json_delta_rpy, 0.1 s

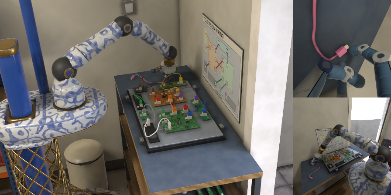R 613 339 22, 7 60 -80, 34 74 58, 35, tips 0 28 103, 21 12 146, -21 12 147. Base. Camera 119 -1698 1053, 15 86 -49, 98 -21 -6

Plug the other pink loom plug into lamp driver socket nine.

{"arm": {"position": {"x": 0.0, "y": 0.0, "z": 8.0}}}
